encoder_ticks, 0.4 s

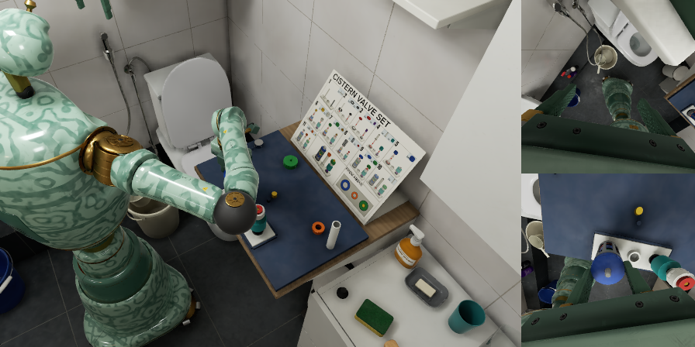R joints 64 93 -65 134 -125 103 14, 291 -387 153, 0 0 -100, -8 -100 0, 55. L joints 135 38 -113 84 162 -121 83, 477 246 392, 0 0 -100, 0 -100 0, 110. Torso joints 419. Base. Camera -319 -826 1115, 53 30 -79, 50 -87 1
2778,3109,1303,3575,631,3220,2209,55,3584,2483,767,3000,3896,666,2992,110,419,0,0,2048

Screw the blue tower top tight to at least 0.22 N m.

2768,3105,1309,3573,621,3221,2768,50,3583,2481,767,2998,3896,666,2993,110,419,0,0,2048
